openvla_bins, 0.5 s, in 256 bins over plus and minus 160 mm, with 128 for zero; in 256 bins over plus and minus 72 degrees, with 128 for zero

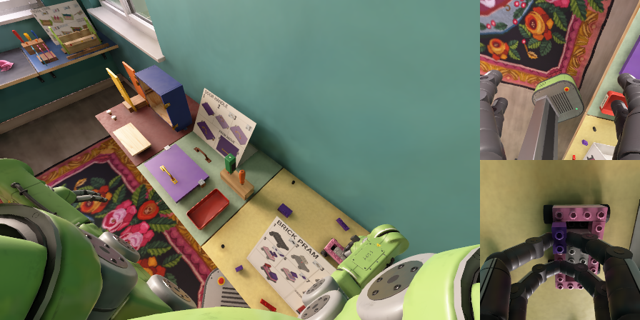R 466 393 802, 0 57 82, -74 55 -38, 9, tips 18 -12 145, 18 12 145, -18 4 142, -18 -5 142. L -531 185 634, 0 57 82, 51 -71 49, 126, tips 18 74 147, 18 -74 147, -18 -74 147, -18 74 147. Base. Camera 956, 0 -57 -82

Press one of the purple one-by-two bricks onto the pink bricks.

128 129 130 129 127 129 0 129 129 128 128 128 128 128 128 128 128 129 127 128 128 128 128 128 128 255 128 128 128 128 128 128 128 128 128 128 128 128 128 128 128
